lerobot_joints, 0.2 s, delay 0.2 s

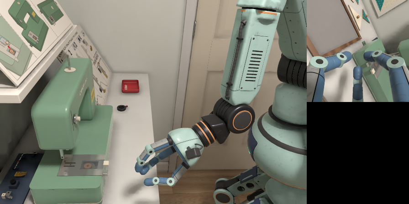R joints -53 29 136 21 -54 55, 342 406 137, 69 53 -49, 71 -61 35, 26, tips 0 -21 147, 18 10 146, -18 10 146. Torso joints 260. Base. Camera 226 793 576, 22 -83 -52, -96 -29 5
{"j1.pos": -53.3, "j2.pos": 28.7, "j3.pos": 136.2, "j4.pos": 21.2, "j5.pos": -53.5, "j6.pos": 54.9, "grip.pos": 18, "thumb_x.pos": 0.0, "thumb_y.pos": -21.1, "thumb_z.pos": 146.8, "index_x.pos": 18.0, "index_y.pos": 10.1, "index_z.pos": 146.2, "middle_x.pos": -17.9, "middle_y.pos": 10.2, "middle_z.pos": 146.2, "t1.pos": 260.1, "forward.pos": 0.0, "left.pos": 0.0, "turn_left.pos": 0.0}

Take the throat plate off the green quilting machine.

{"j1.pos": -55.9, "j2.pos": 36.8, "j3.pos": 135.2, "j4.pos": 33.9, "j5.pos": -71.7, "j6.pos": 76.3, "grip.pos": 18, "thumb_x.pos": 0.0, "thumb_y.pos": -20.8, "thumb_z.pos": 146.2, "index_x.pos": 18.1, "index_y.pos": 10.1, "index_z.pos": 146.1, "middle_x.pos": -18.3, "middle_y.pos": 10.3, "middle_z.pos": 146.1, "t1.pos": 260.1, "forward.pos": -0.2, "left.pos": 0.1, "turn_left.pos": 0.0}
